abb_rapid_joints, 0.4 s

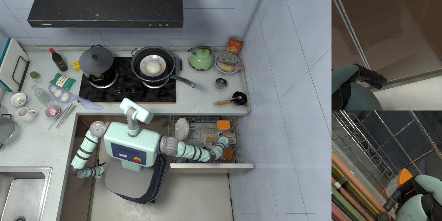R joints 15 65 -27 54 142 -30 -74, 436 -597 519, 6 -8 -100, 97 25 4, 0, tips 15 31 90, 15 47 91, 6 37 57. L joints -52 25 -29 91 96 44 30, -60 329 463, 61 -10 -78, 41 -80 43, 81, tips 13 10 103, 18 -89 104, 3 -89 105. Torso joints 121. Base. Camera -286 -310 2390, 41 11 -91, 27 -96 0
T_ROB_R: MoveAbsJ [15.2,65.0,-26.9,53.8,141.9,-29.9,-73.8], vmax, fine, tool0;
T_ROB_R: g_MoveTo 0.0;
T_ROB_R: Set_thumb [14.9,31.0,90.0];
T_ROB_R: Set_index [15.5,47.1,91.2];
T_ROB_R: Set_middle [5.6,36.5,56.9];
T_ROB_L: MoveAbsJ [-51.6,24.9,-28.8,91.3,95.9,44.1,29.5], vmax, fine, tool0;
T_ROB_L: g_MoveTo 80.6;
T_ROB_L: Set_thumb [12.7,10.3,103.3];
T_ROB_L: Set_index [17.8,-89.0,104.3];
T_ROB_L: Set_middle [3.4,-89.5,105.3];
Set_torso [121.5];
Set_base [0.0,0.0,0.0];

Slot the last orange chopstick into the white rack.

T_ROB_R: MoveAbsJ [16.1,63.4,-26.4,51.7,141.7,-31.2,-75.1], vmax, fine, tool0;
T_ROB_R: Set_thumb [15.7,33.7,89.1];
T_ROB_R: Set_index [15.5,45.0,90.0];
T_ROB_R: Set_middle [5.6,36.6,57.0];
